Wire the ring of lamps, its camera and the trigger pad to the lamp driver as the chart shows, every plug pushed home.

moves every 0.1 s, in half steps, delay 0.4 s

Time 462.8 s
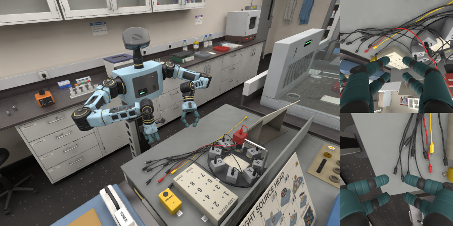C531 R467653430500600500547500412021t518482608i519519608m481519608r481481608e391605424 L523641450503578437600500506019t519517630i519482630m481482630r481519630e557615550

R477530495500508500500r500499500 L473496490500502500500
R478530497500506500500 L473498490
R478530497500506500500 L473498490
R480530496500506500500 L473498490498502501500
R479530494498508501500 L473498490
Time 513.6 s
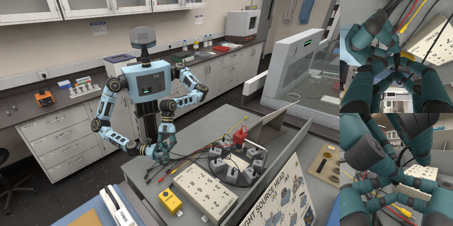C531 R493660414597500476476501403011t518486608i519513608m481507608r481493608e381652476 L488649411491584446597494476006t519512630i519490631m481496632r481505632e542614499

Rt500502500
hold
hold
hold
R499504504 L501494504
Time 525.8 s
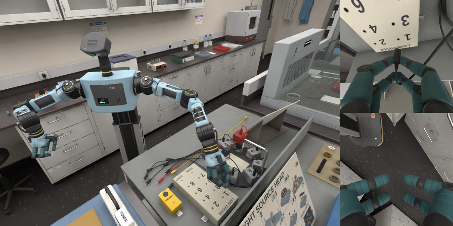C531 R335651412500600500502500400022t518481609i519519609m481519609r481481609e283612467 L547654363527578443591500542006t519512630i519490631m481496632r481505632e522610471

hold
hold
hold
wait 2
L504514501497500503500
L508532499493500504500
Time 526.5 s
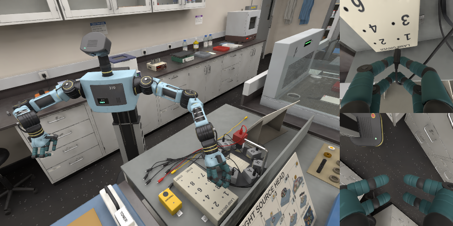C531 R335651412500600500502500400022t518481609i519519609m481519609r481481609e283612467 L547654363527578443590500543006t519512630i519490631m481496632r481505632e522610470

L511540496491500505500
L509538495491500505500
L509528495
L504522494
L504512494
L502508493
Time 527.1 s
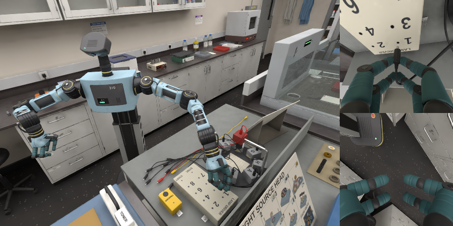C531 R335651412500600500502500400022t518481609i519519609m481519609r481481609e283612467 L549660362525576440590504543006t519512630i519490631m481496632r481505632e522611470

L502504493
L502504493
L500504494
L503504495
L501504497
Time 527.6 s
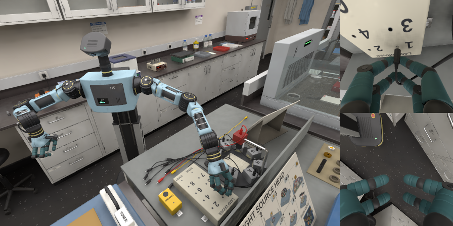C531 R335651412500600500502500400022t518481609i519519609m481519609r481481609e283612467 L550664360524575439590505543006t519512630i519490631m481496632r481505632e520614468

L501506502
L497506505
L497508505
L497508505
L499508504
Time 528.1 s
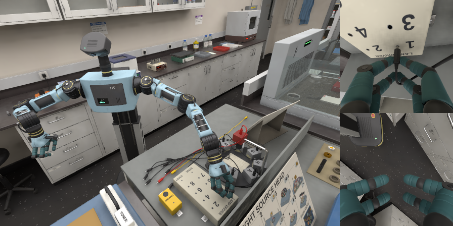C531 R335651412500600500502500400022t518481609i519519609m481519609r481481609e283612467 L551666358524575439590506543006t519512630i519490631m481496632r481505632e518615466

L499508504
hold
hold
hold
L501510502
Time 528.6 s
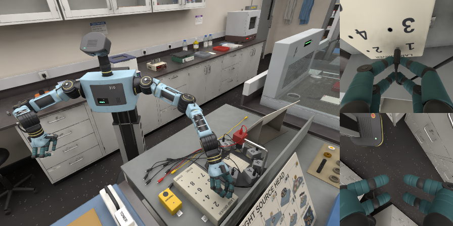C531 R335651413501600500502500400022t518481609i519519609m481519609r481481609e283612467 L551666359525575439590505543006t518512630i519490631m481496632r481505632e518615466

L500514500
L500520500
L502522499
hold
hold
L501508502
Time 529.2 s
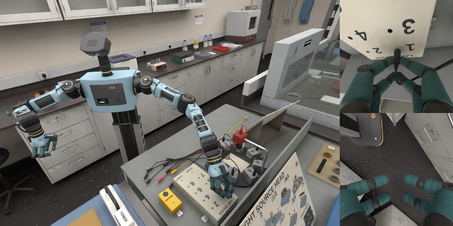C531 R335651413501600500502500400022t518481609i519519609m481519609r481481609e284612467 L551667359525575439590506543006t518512629i519490631m481496632r481505632e518615466

L499504504
L499498504
L499494504
L499492504
hold
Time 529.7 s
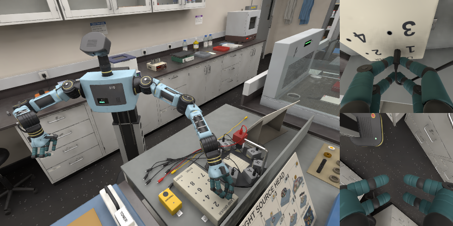C531 R335651413501600500502500400022t518481609i519519609m481519609r481481609e284612467 L551668359525575439590506543006t518512629i519490631m481496632r481505632e518616465

hold
L497496505
hold
hold
R508504497500486500500 Lt500478488i500535475m500535472r500465472
R516508492500474500500 Lt500489495i500520489m500517487r500482487
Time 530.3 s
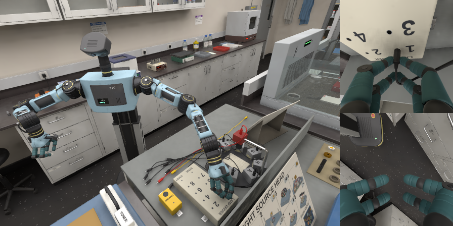C531 R335651412500600500502500400022t518481609i519519609m481519609r481481609e283612467 L551668359524575439590506543006t519511629i519489631m481496632r481505632e518615466

R521510489500464500500 Lt500503500i500499498m500493497r500506497
R523510488500462500500 Lt500508502i500491500m500485500r500515500
R523512488498462501500 Lt500509502i500490500m500486501r500517501
R525512487498462501500 Li500491500r500516501
R525512487498464501500 L498498507t500502500i500496500r500511500
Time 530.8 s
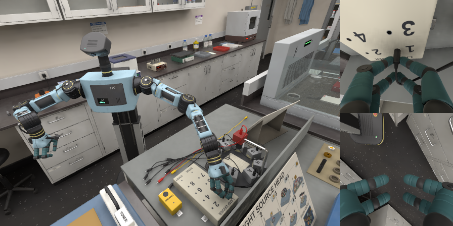C531 R337652411500600501512501401022t518481609i519519609m481519609r481481609e284612466 L551668359525575439590506543007t519512630i519489631m481495631r481506631e518615466

R527510487500462500500 L495496510i500500501
R525510487500462500500 L495490516i500501500
R523510488499464498500 L493482523i500501500
R517506494497476499500 L491466529r500501501
L488448534r500500501
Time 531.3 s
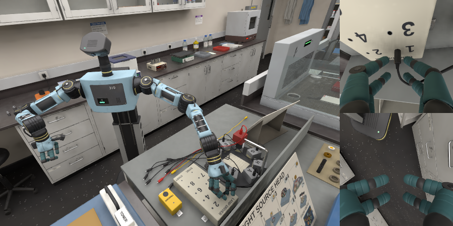C531 R343655408500600500541500409022t518481609i519519609m481519609r481481609e289615460 L550667359525575439590505543026t519521631i519479631m481481631r481523631e519615467

L486432539r500499501
R499500503500500500500 L484418546r500499500
L480408553r500498500
L478400560r500497499
L475412563r500497499
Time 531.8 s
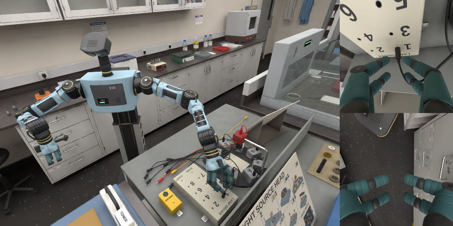C531 R347656405500600500558500419022t518481609i519519609m481519609r481481609e292617457 L548661364525575439590505543024t519521631i519480631m481480631r481524631e523612473

L471418558501502502500
L449428543501508502500
L421434529503516501500r500499500
L401438521502520499500
R497498503 L394438519502522499500
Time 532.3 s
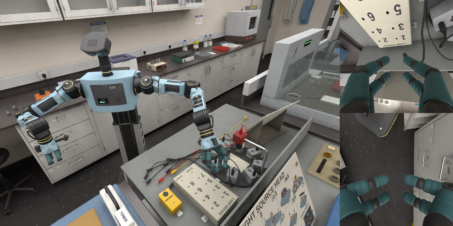C531 R347656406500600500558500418022t518481609i519519609m481519609r481481609e292617457 L543640378525575438590505543024t519521631i519480631m481480631r481521631e529600488

L394438519500522500500
L394438519500522500500
L396440518500522500500
L396440516502524499500
L394444517502524499500e495510461
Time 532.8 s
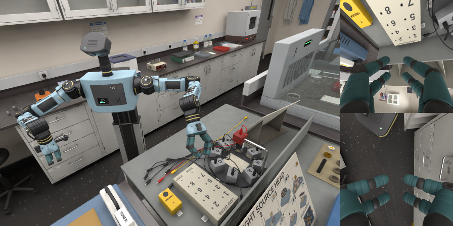C531 R347656406500600500558500418022t518481609i519519609m481519609r481481609e292617457 L525628382518575437595504532024t519521631i519480631m481480631r481520631e529597492

L390450518502524499500e493508456
L388458519500524500500e488508453
L386470520500524500500e487508449
L382480521500524500500
L380488520500524500500
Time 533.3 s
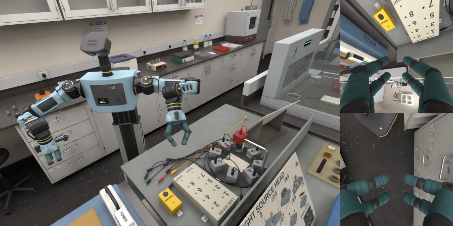C531 R347656406500600500558500418022t518481609i519519609m481519609r481481609e292617457 L502614385507575435599504515024t519521631i519480631m481480631r481520631e529598488

L380492520502526499500
L380494520502526499500
L381494521500526500500
L381494521500524500500
L382494521500524500500
